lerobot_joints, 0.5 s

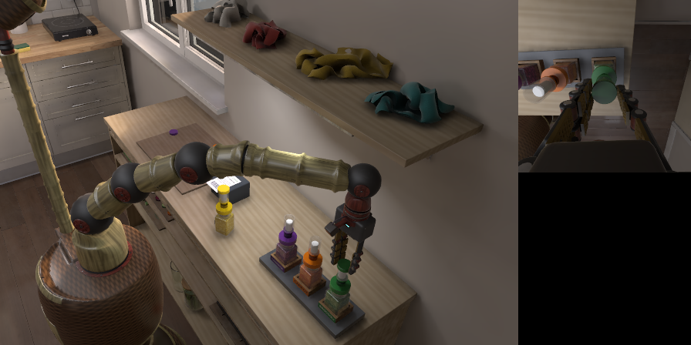R joints 53 45 5 40 0 89 -52, 503 -616 232, 0 0 -100, 0 -100 0, 39. Torso joints 126. Base. Camera -174 -1080 1112, 50 63 -60, 79 -61 2
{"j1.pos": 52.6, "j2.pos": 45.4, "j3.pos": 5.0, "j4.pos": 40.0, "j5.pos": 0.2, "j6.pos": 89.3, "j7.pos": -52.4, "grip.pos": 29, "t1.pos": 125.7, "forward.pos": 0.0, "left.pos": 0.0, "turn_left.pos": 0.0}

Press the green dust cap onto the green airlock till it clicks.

{"j1.pos": 52.8, "j2.pos": 44.5, "j3.pos": 5.4, "j4.pos": 40.9, "j5.pos": 0.5, "j6.pos": 88.9, "j7.pos": -52.5, "grip.pos": 40, "t1.pos": 125.9, "forward.pos": 0.1, "left.pos": -0.1, "turn_left.pos": 0.0}
